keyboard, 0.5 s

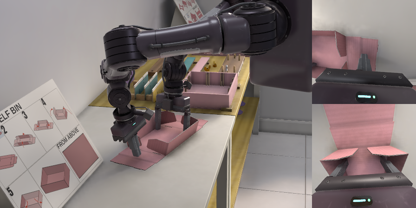R 28 735 1665, -7 99 -12, 85 0 -52, 100. L -87 715 1454, 19 97 12, -56 21 -80, 0. Base. Camera 750, -1 36 93, 100 4 0

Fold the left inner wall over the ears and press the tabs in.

L> a38 f13 s36 k7 e4 j9
